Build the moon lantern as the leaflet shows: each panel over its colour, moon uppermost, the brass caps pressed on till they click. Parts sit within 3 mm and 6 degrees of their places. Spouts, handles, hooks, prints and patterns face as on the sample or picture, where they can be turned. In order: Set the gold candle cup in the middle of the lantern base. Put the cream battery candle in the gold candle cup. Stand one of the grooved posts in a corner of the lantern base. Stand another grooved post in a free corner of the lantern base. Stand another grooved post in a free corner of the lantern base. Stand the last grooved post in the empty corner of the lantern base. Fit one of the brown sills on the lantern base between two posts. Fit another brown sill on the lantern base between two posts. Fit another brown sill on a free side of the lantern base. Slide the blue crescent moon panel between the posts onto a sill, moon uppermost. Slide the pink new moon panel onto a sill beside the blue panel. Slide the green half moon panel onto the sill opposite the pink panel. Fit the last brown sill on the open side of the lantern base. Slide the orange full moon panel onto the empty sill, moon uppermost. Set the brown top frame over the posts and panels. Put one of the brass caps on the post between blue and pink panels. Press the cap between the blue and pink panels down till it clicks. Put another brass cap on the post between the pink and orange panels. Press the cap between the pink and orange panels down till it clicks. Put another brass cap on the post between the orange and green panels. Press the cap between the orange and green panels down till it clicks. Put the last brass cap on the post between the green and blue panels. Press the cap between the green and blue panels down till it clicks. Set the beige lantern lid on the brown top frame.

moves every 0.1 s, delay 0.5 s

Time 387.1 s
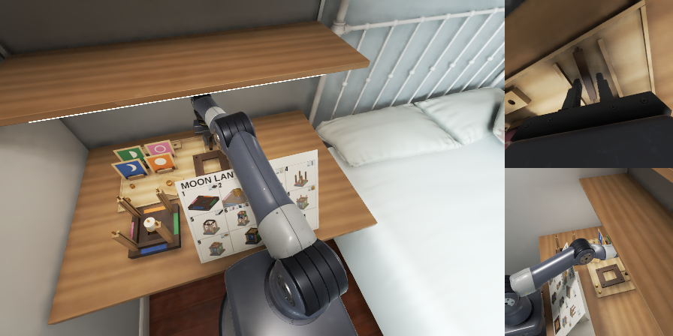C553 R455680423500600500599500511030e490596351

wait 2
R501491499
R500482499
R500478498
R498479497499500500500
R496483492
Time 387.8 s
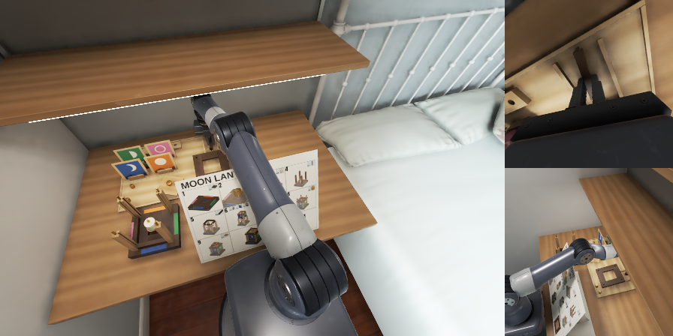C553 R455680423500600500599500511013e490596351

R492488487499500500500
R488493479499500500500
R484497472499500499500
R480501463
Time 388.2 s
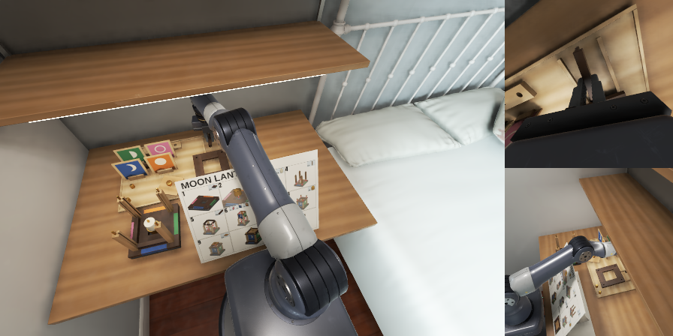C553 R455673422500600500599500511013e490592350

R479503458
R482501456
R486496455
R490491454500500501500
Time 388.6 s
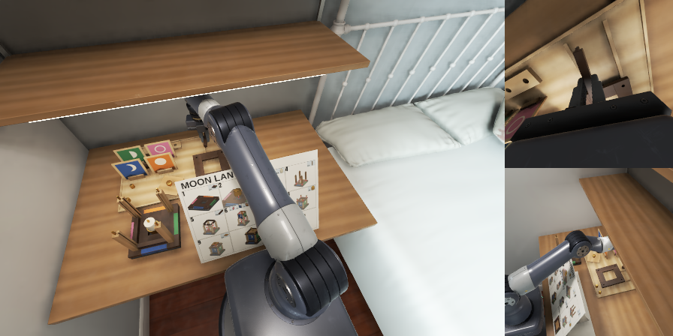C553 R450669416500600498599500511013e489586347

R493487452
R496483451500499500500
R499480452500499500500
R500477453500499500500
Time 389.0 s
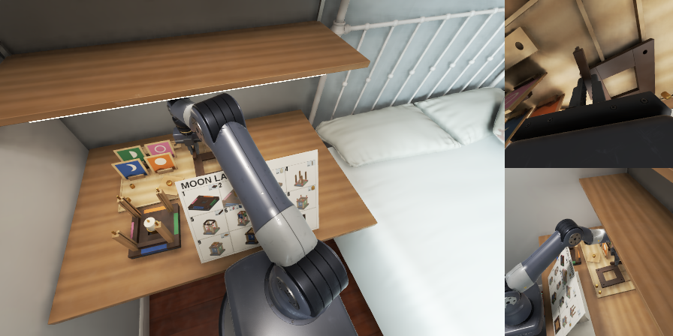C553 R441670397501600498599499511013e484574338

R501476454500498500500
R500476454500497500500
R500475454500497500500
R500474454499497500500
